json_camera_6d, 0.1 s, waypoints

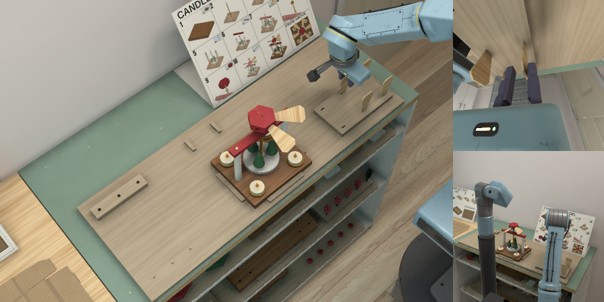R 316 -201 1659, 17 43 89, -64 -63 43, 22. Base. Camera 1400, -5 -54 -84
{"arm": {"position": [0.316, -0.201, 1.659], "rotation": [-0.746, 0.645, -0.167, -0.643, -0.633, 0.432], "gripper": 0.022}, "base": [0.000, 0.000, 0.000]}

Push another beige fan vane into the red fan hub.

{"arm": {"position": [0.318, -0.189, 1.674], "rotation": [-0.746, 0.646, -0.164, -0.643, -0.633, 0.431], "gripper": 0.022}, "base": [0.000, 0.000, 0.000]}
